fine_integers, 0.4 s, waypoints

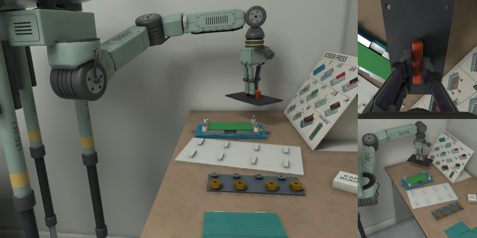R 630 430 128, 0 1 -100, 65 76 1, 15. Base. Camera 762 -627 339, -36 89 -29, 93 36 -4
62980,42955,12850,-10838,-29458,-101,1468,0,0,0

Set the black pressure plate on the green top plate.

59928,35538,12785,-2685,-31269,51,714,4,-1,2
